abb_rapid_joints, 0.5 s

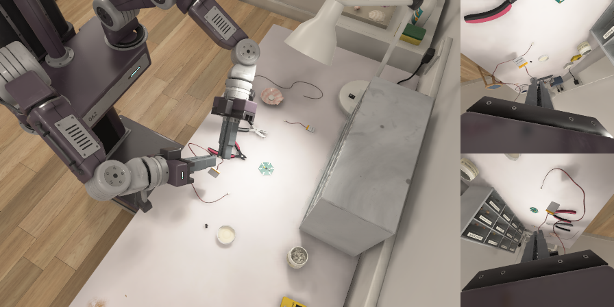R joints 16 38 85 64 64 30, 573 -115 180, 37 73 -57, -87 6 -48, 5. L joints -5 49 72 69 58 37, 589 -66 153, 22 -81 -54, 88 -7 47, 5. Torso joints 519. Camera 788 -407 862, -23 43 -87, 88 48 1
T_ROB_R: MoveAbsJ [15.9,38.0,85.1,64.0,63.8,30.3], vmax, fine, tool0;
T_ROB_R: g_MoveTo 4.9;
T_ROB_L: MoveAbsJ [-4.9,49.2,72.0,68.7,58.1,36.6], vmax, fine, tool0;
T_ROB_L: g_MoveTo 4.5;
Set_torso [518.5];

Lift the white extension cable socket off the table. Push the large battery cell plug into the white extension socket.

T_ROB_R: MoveAbsJ [16.3,41.9,79.1,61.9,68.5,34.4], vmax, fine, tool0;
T_ROB_R: g_MoveTo 0.0;
T_ROB_L: MoveAbsJ [-5.5,51.1,71.5,71.9,60.0,37.8], vmax, fine, tool0;
T_ROB_L: g_MoveTo 0.0;
